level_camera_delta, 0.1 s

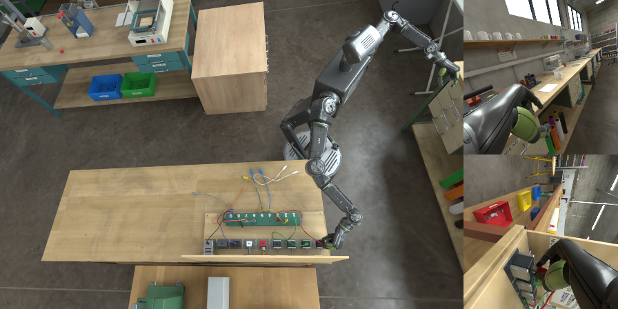R 266 1417 151, -81 59 -4, 2 -4 -100, 1, tips 13 36 124, 16 59 126, 7 45 64, -10 42 58, -21 41 52. L 1051 1262 976, 5 78 -62, -69 47 55, 20, tips 15 -22 124, 15 -71 126, 7 -43 74, -10 -40 66, -21 -39 60. Base. Camera 1492, -13 89 44, 99 15 0

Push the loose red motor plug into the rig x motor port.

R500500500500500500499t502506498i501494498m500500501r500500500l500501499 L500500500500500500501t500499500i500500500m500500499r500500500l500500500 B500500500
